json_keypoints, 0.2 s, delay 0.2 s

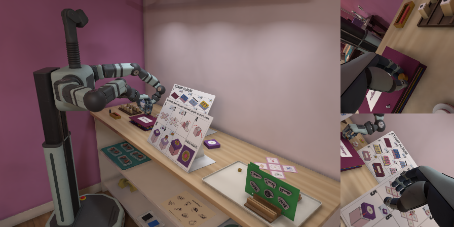R 440 -42 238, 22 26 -94, 61 72 34, 25, tips 13 21 104, 18 58 105, 3 58 105, -10 58 102. L 435 391 50, 1 0 -100, 95 32 1, 14, tips 11 -30 105, 17 -58 108, 3 -54 107, -8 -34 56. Base. Camera 547 -1397 690, 3 94 -34, 100 -3 0
{"right": {"points": [413.9, -73.5, 350.6, 426.3, -58.3, 230.1, 453.4, -26.1, 245.2], "thumb": [12.8, 20.7, 104.4], "index": [17.6, 57.8, 105.1], "middle": [3.1, 58.3, 105.0], "ring": [-10.2, 58.3, 102.4]}, "left": {"points": [434.4, 391.1, 170.3, 451.2, 396.2, 50.4, 419.4, 385.3, 50.2], "thumb": [11.5, -29.9, 105.5], "index": [17.4, -58.1, 107.6], "middle": [3.3, -54.0, 106.6], "ring": [-8.5, -34.1, 55.7]}, "base": [0.0, 0.0, 0.000]}

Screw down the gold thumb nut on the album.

{"right": {"points": [413.4, -73.2, 350.7, 425.6, -58.1, 230.1, 452.9, -25.5, 245.5], "thumb": [13.1, 21.2, 104.7], "index": [17.6, 58.4, 105.0], "middle": [3.2, 58.3, 105.0], "ring": [-10.2, 57.7, 102.3]}, "left": {"points": [429.5, 390.9, 170.3, 445.4, 411.9, 50.4, 417.0, 369.6, 50.1], "thumb": [12.6, -17.4, 104.2], "index": [18.5, -63.5, 105.9], "middle": [4.3, -62.8, 105.9], "ring": [-8.5, -34.2, 55.7]}, "base": [-0.1, 0.0, 0.000]}
